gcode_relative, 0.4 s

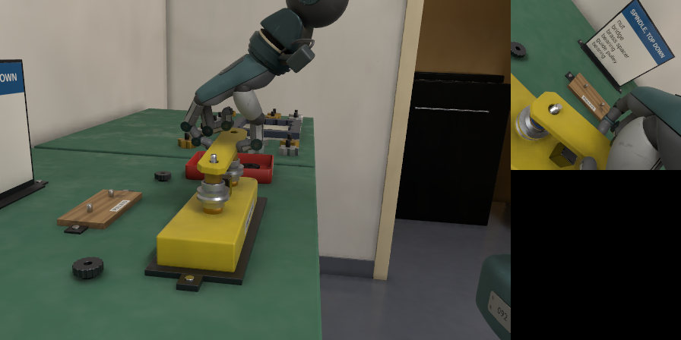R 452 -238 109, -5 -14 -99, 93 -36 0, 19, tips 17 22 107, 17 69 107, 7 45 63. Camera 522 344 245, -19 -95 -26, -98 18 4

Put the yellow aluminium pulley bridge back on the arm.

G91 G1 X-0.3 Y-0.2 Z-0.8 A-0.1 B-0.2 C0.1 S3.8
